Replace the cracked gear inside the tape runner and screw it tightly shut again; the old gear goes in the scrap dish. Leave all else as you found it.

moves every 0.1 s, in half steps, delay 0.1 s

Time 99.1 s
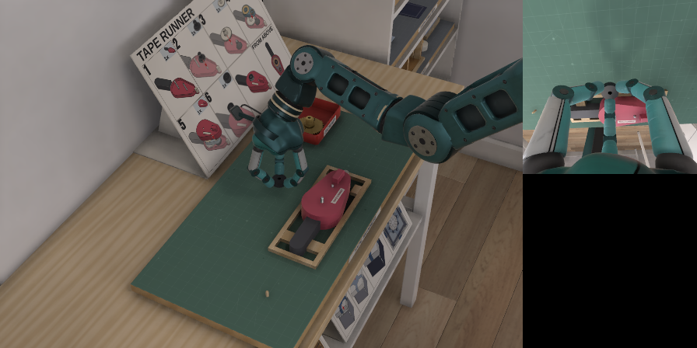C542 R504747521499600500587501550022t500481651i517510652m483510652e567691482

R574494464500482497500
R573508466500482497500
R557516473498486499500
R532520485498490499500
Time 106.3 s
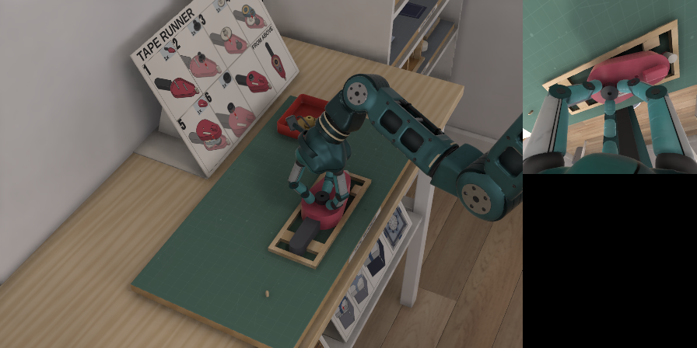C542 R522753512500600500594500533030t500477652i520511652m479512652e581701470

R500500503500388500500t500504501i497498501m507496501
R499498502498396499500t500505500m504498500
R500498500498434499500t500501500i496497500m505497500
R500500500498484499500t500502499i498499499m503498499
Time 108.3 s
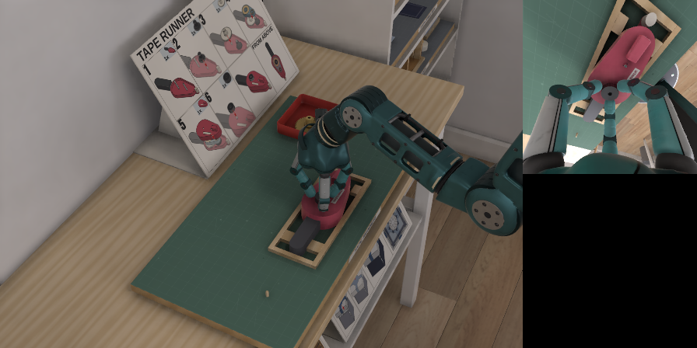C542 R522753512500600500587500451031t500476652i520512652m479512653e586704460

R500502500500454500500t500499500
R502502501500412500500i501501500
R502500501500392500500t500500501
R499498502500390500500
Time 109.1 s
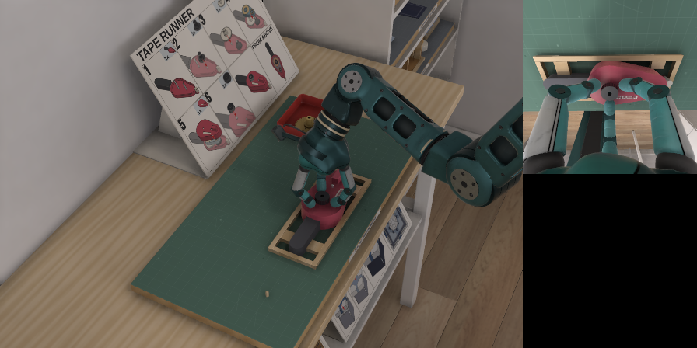C542 R522753512500600501580500560033t500475653i522512652m479512653e579699473

R500498500498434499500t500506500i496498500m505497500
R500500500498486499500t500502499m501499499
R500500500500544500500t500505497i494497497m507496497
R502500501500588500500t500509495i490494494m511494494
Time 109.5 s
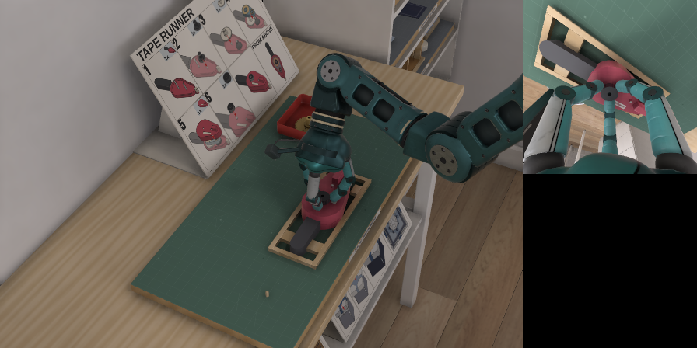C542 R522753512500600500546500589024t500479653i517510653m482511653e575696477

R503500500500608500500i489494494m511493494
R500500500500612500500t500510496i488493494m512493494
R498498499500612500500t500511496i487493494m513492494
R498498499502612501500t500511495i487492493m514492493
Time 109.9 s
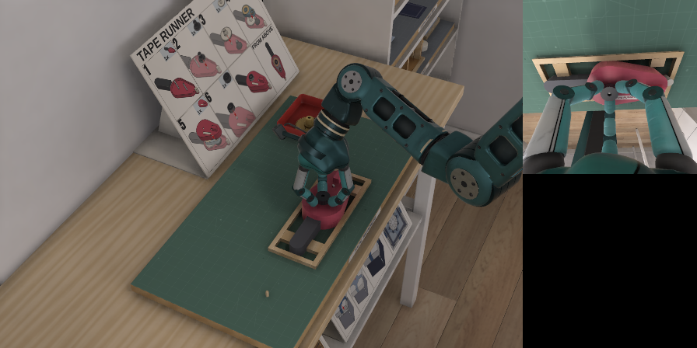C542 R522753513501600499596499530022t500480652i516509652m483510652e583702468

R500500497502612501500
R498498499502604501500t500508497i490494495m511494495
R497498500502566501500t500503499i496498498m504498498
R497498500503516500500t500499500i501500500m499500500
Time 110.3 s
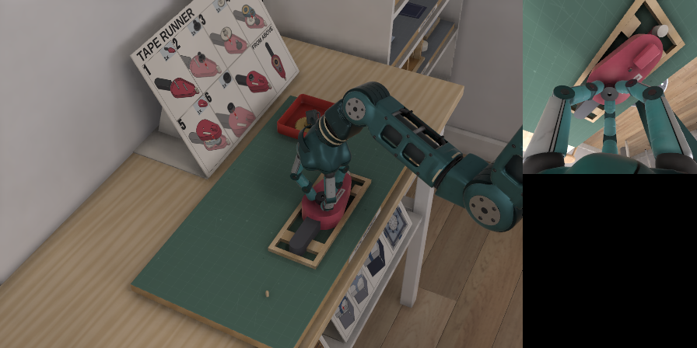C542 R522753512500600499589500454022t500480652i516509652m483510652e586704461

R500500500503458500500t500499500m499501500
R501500498501412498500t500498500i501501500m498501500
R502500501500392500500t500498500i501501500m498501500
R499500502499388502500t500496500i503502500m497502500
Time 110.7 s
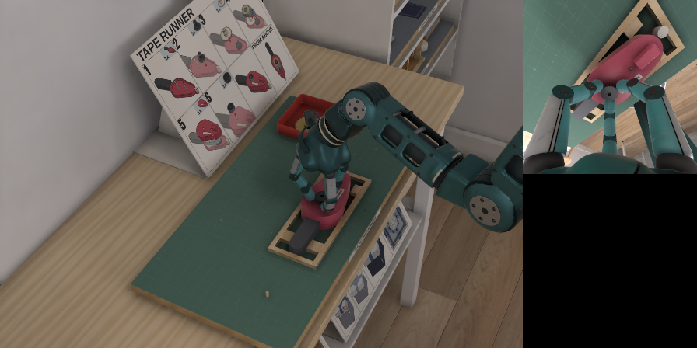C542 R522753512501600500600499492027t500478653i518511653m481511653e584703465

R499500502500388500500
R499500502500388500500t500504500i497498500m503498500
R500500503498388499500m505497500
R500498500498394499500t500506500i495497500
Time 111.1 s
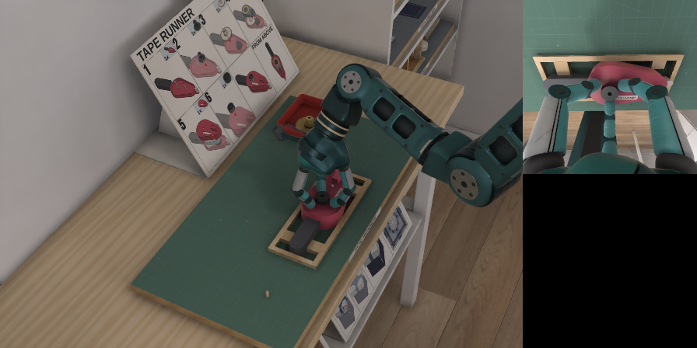C542 R522753512500600501580500560031t500476653i520511653m479512653e579699473

R500498500498434499500t500501500i498499500
R500500500498484499500t500505497i494497497m506497497
R502500501500544500500t500509496i489494494m511494494
R502500501500588500500t500512495i486492492m515491492
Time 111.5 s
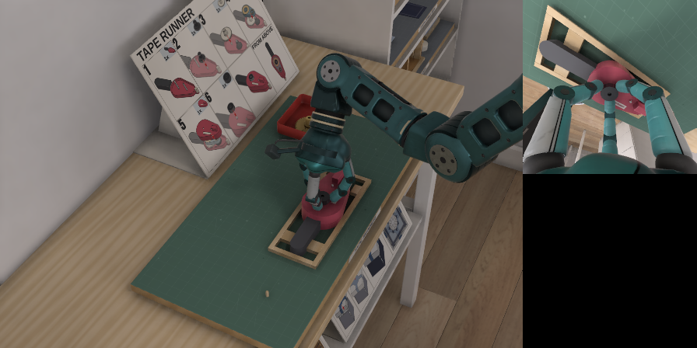C542 R522753512500600500542500591024t500479653i517510653m482511653e573695479

R501498498500608500500
R501498498500612500500m514492493
R498500499502612501500
R498500499502612501500
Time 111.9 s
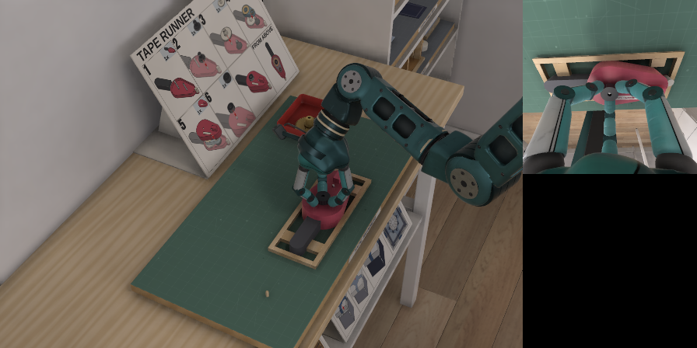C542 R522753512501600499596500530022t500481652i516509652m483510652e583702467

R500498500502612501500
R500498500502606501500t500508497i490494495m511494495
R498498499503566500500t500503499i497498499m504498499
R497498500503516500500t500499500i501500500m499500500
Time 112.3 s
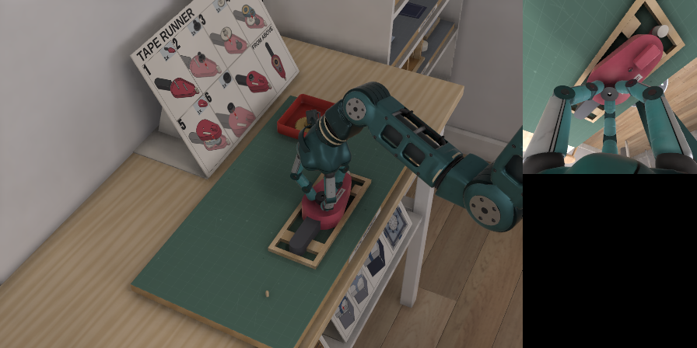C542 R522753512500600499589500454022t500480653i516509652m483510652e586704460

R500500500500456500500t500499500
R501500498500412500500t500498499i501501499m499501499
R500500500500392500500t500498499i502501499m498501499
R499500502500388500500t500497500i504502500m496502500
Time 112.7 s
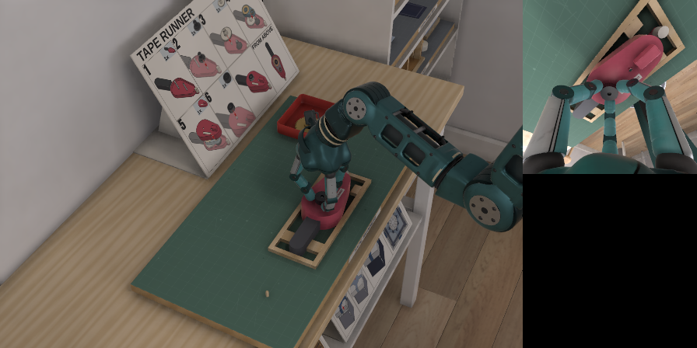C542 R522753512500600500598500482026t500478653i518510652m481511652e586704463

R499500502500388500500t500497500m497502500
R499500502500386500500t500502500i498499500m502499500
R500500503500388500500t500505500i496498500m505497500
R502498501498396499500m505497500
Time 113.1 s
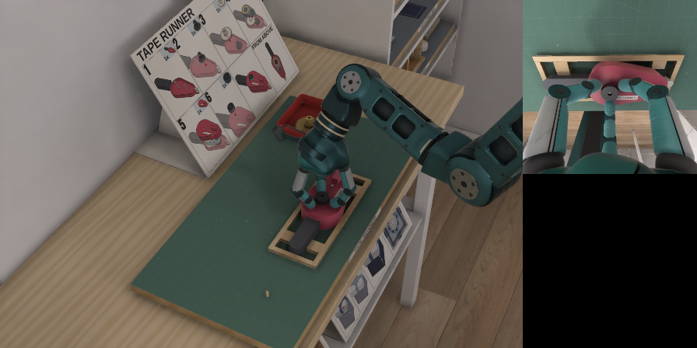C542 R522753512500600501572500569030t500477652i520511652m480512652e577698475

R500498500498434499500t500499500i496498500m504498500
R500500500498484499500t500502499i499499499m501499499
R500500500500544500500t500506498i494497497m506496497
R500500500500588500500t500510496i489494494m511493494
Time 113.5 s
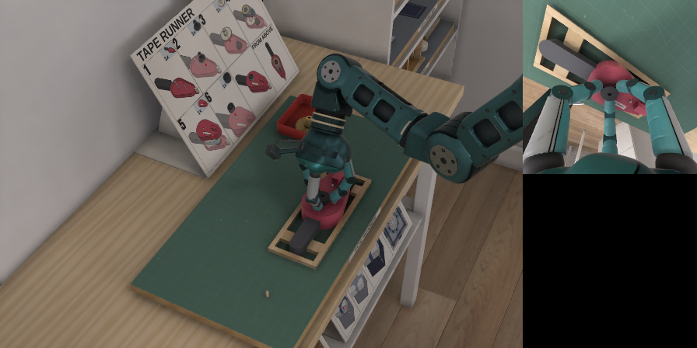C542 R522753512500600500546500589025t500479652i517510652m482510653e575696477

R500500500500608500500t500510496i488493494m513493494
R500500500500612500500t500510495i487493493m513492493
R501500498502612501500i488493494
R501500498502612501500t500510496
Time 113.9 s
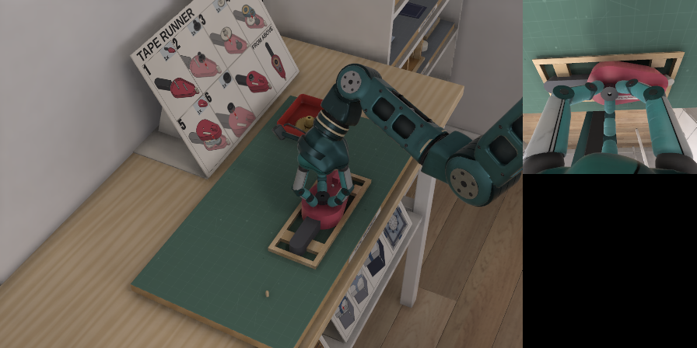C542 R522753513501600500596499529022t500481652i516509651m483510652e583702467

R498498499502612501500
R498498499502604501500t500507497i491495495m510495495
R498498499502566501500t500502499i497498499m503498499
R499498502502516501500t500499500i501500500m499500500
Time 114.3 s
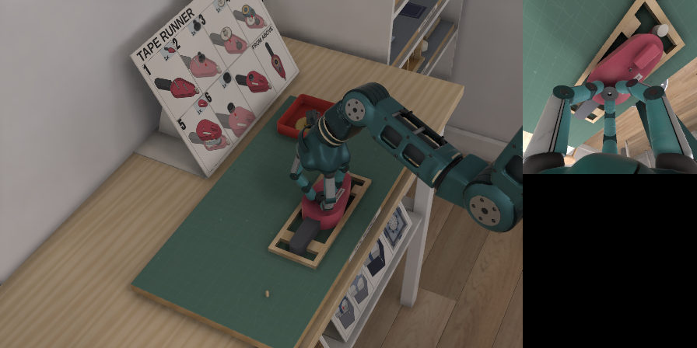C542 R522753512500600499592499460022t500480652i517510652m483510652e586704461

R500500500500458500500t500499500
R502500501501412498500t500498500i501501500m499501500
R502500501501392498500t500498500i502501500m498501500
R500500500500388500500t500498500m498501500
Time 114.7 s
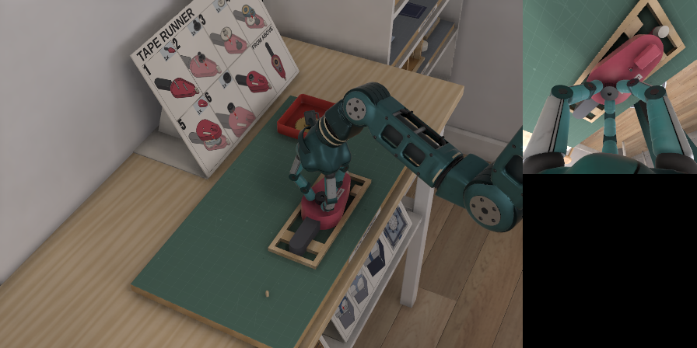C542 R522753512500600501600500492027t500478652i518511652m481511652e584703465

R499500502499386502500t500499499
R499500502498386499500t500502500i498499500m502499500
R499500502498388499500t500504500i497498500m504498500
R500500500498396499500
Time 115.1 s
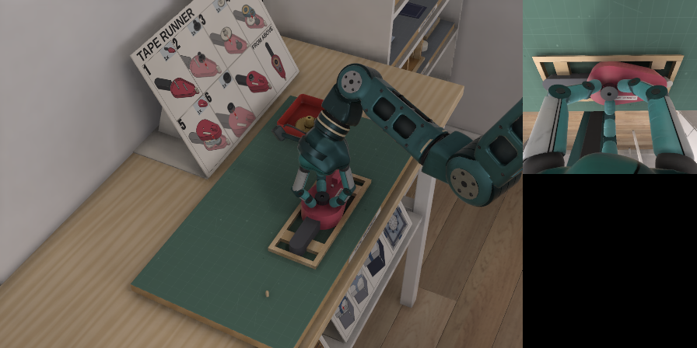C542 R522753512500600501579499561029t500477652i519511652m480512652e579699473

R500498500498434499500t500499500i496498500m501500500
Rt500503499i497498499m503498499
R500500500500496500500t500507497i492495496m509495496
R501500498t500508497i491495495m510494495
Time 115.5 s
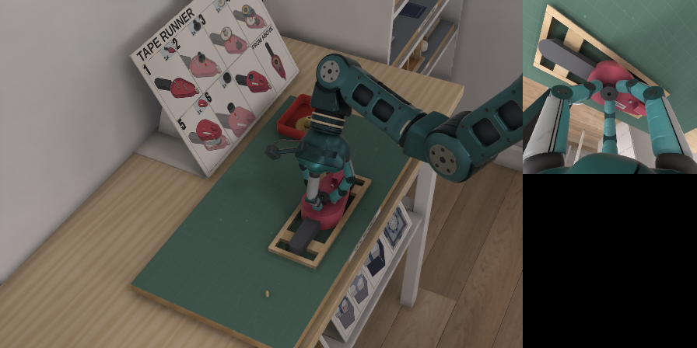C542 R522753512500600500540500592024t500479652i517510652m482510653e573694479

hold
hold
R500500500500548500500
R500498500500594500500
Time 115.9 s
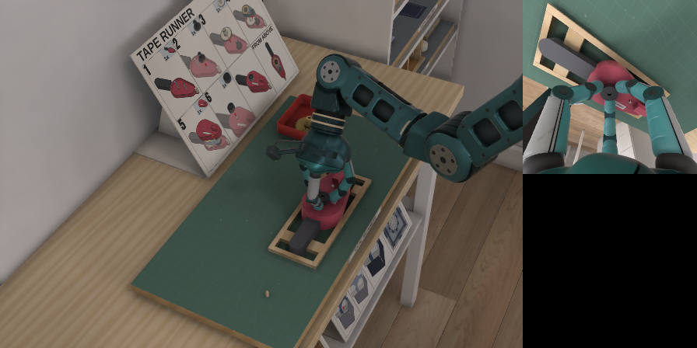C542 R522753512500600500540500592022t500480652i516509652m483510652e573695479

R501498498500610500500
R500500500500612500500t500508497i490494495m511494495
R500500500502612501500t500509496i489494494m512493494
R500498500502612501500t500510496i488493494
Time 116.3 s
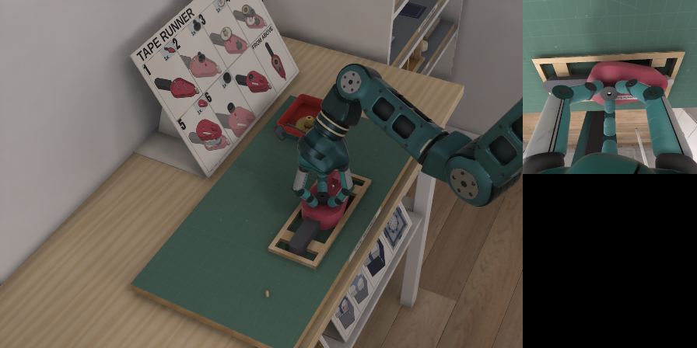C542 R522753513501600500596499529022t500480652i516509652m483510652e583702467

R500498497502612501500
R498500499502604501500t500507497i491495495m510495495
R498498499502566501500t500502499i497498499m503498499
R498498499502516501500t500499500i501500500m499500500
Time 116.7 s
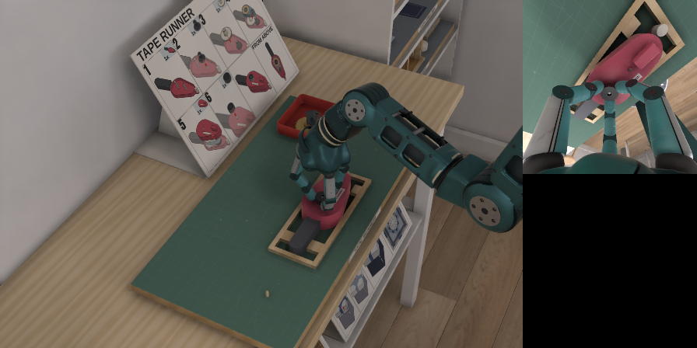C542 R522753512500600500589500454022t500480652i516509652m483510652e586704460

R500500500500456500500t500499500m499501500
R502502501498412499500t500498500i501501500m499501500
R500500500500392500500t500498500i502501500m498501500
R500500500500388500500t500498500m498501500
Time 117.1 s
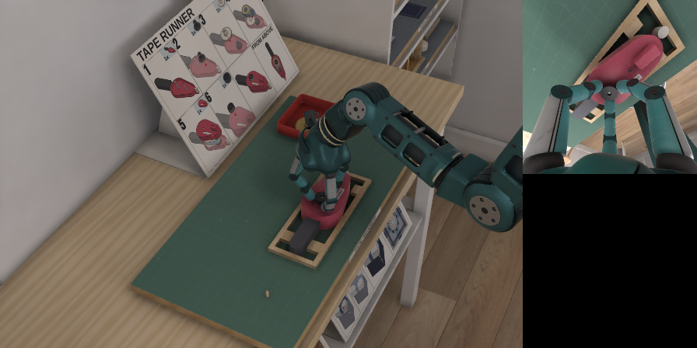C542 R522753512501600500600499491027t500477652i518510652m481511653e584703465

R499500502500386500500i502501500
R499500502500388500500t500502500i498499500m503498500
R499500502498388499500t500504500i496498500m504497500
R500498500498396499500t500504500
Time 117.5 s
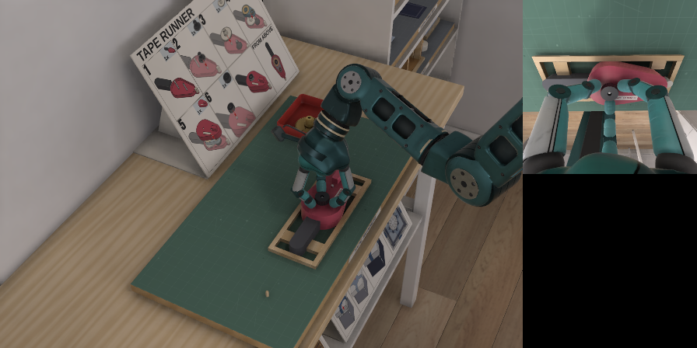C542 R522753512500600501573499568027t500477652i519511652m481511652e577697475

R500498500497434500500t500499500i499500500m501500500
R500500500498484499500t500503498i495497497m506497497
R502500501500542500500t500508496i490494494m511494494
R500500500500588500500t500509496i489494494m512493493
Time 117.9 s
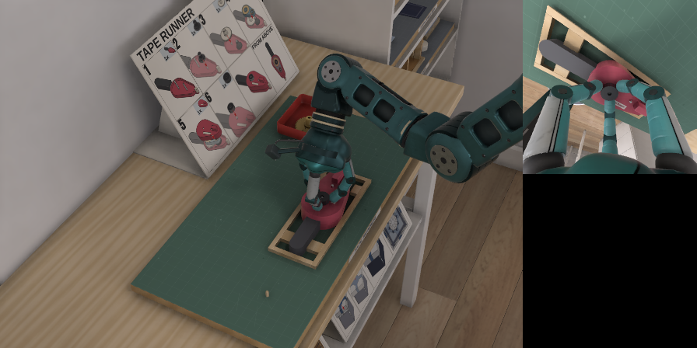C542 R522753512500600500546500589024t500479652i517510652m483510653e575696477

R500500500500608500500t500506498i492495497m509495496
R500498500500612500500t500507498i491495496m510494495
R500498500500612500500t500508497i489494495m512493494
R498500499500614500500t500509496i488493493m513492493
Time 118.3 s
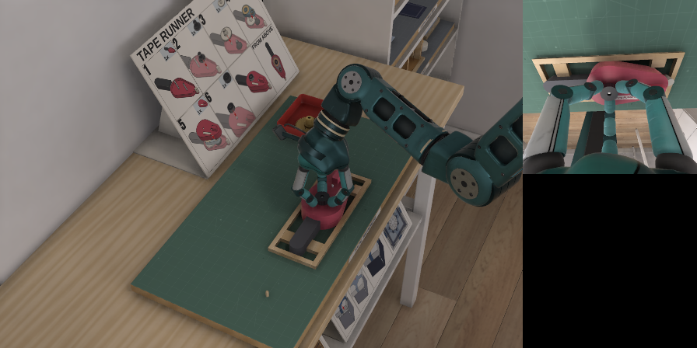C542 R522753513501600500592500539022t500480652i516509652m483510652e581701470

R500500497502612501500
R500500497502604501500t500506497i491495495m510494495
R498498499502564501500t500502500i497498499m503498499
R497498500502516501500t500499500i501500500m499500500
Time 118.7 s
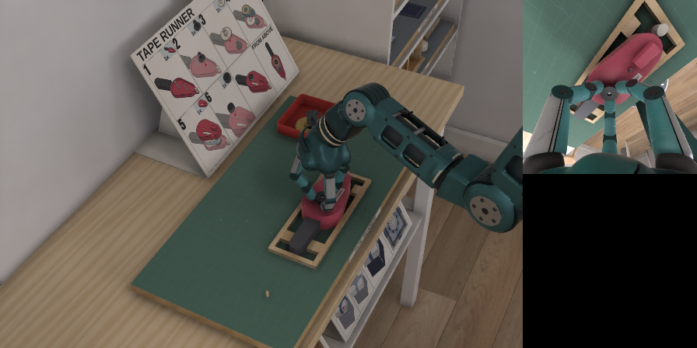C542 R522753512500600499589500454022t500480651i516509651m483510652e586704460

R500500500501458498500t500499500i501501500m499501500
R500502500500412497500t500498500i501501500m499501500
R500500500500392500500t500498500i502501500m498501500
R500500500499388502500t500498500
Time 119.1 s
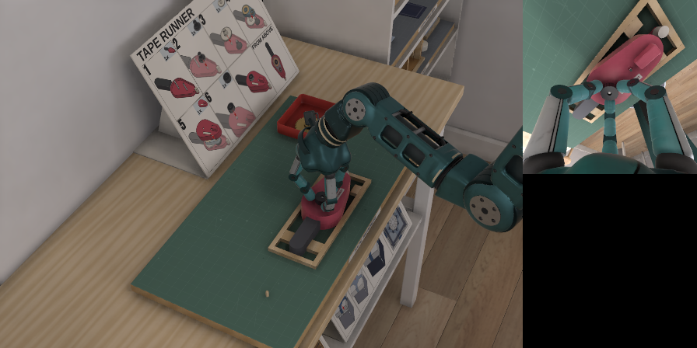C542 R522753512501600500598499482027t500478652i518511652m481511652e585704463

R500500500499388502500i502501500m497502500
R499500502498388499500t500502500i498499500m503499500
R500500503498388499500t500504500i497498500m504498500
R500500500498394499500
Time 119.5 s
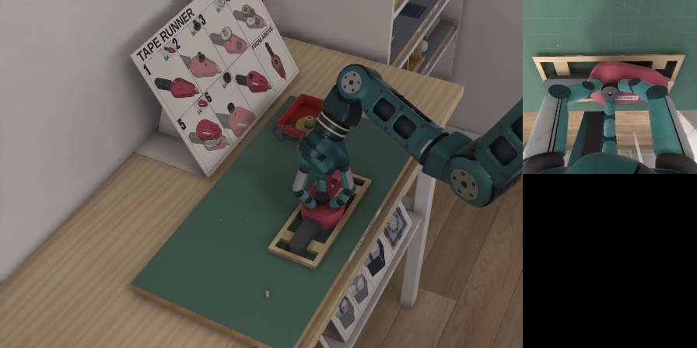C542 R522753512500600501573499568028t500477652i519511652m481511652e577697476

R500500500498434499500i496498500m499500500
R500500500498484499500t500499500i499500500m501499499
R502500501500544500500t500504498i495497497m507496497
R503500500500588500500t500508497i490494495m512493495
